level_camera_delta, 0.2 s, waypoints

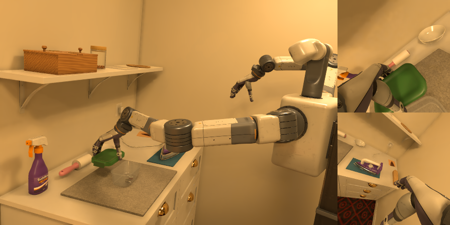R 417 217 1615, 0 100 0, -76 0 64, 96, tips 15 -12 123, 21 106 124, 4 106 125, -13 107 122, -28 104 102. L -225 484 1275, 0 100 0, 96 0 -30, 94, tips 15 10 124, 21 -98 125, 4 -99 125, -12 -99 121, -28 -91 108. Base. Camera 594, 2 20 98, 100 -9 0

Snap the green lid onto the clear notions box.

R500500500 L536495491494500492485t500461503i499521501m500511500r500505501l500500500 B500500500
